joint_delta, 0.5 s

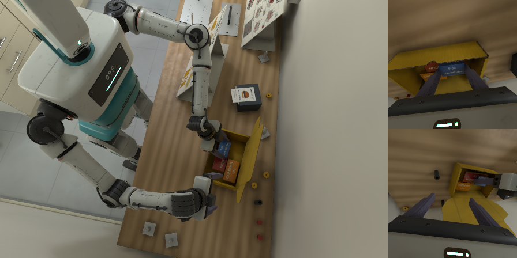R joints 49 20 -15 85 45 -104 15, 604 -202 971, 31 32 -89, -17 94 28, 109. L joints 91 4 -118 79 65 -60 92, 577 3 839, 46 3 -89, -7 100 0, 74. Torso joints 387. Base. Camera 573 -269 1815, -16 30 -94, 93 37 -4

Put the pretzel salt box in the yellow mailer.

R500500500500500501500509 L478497493484480514503515 B500500500
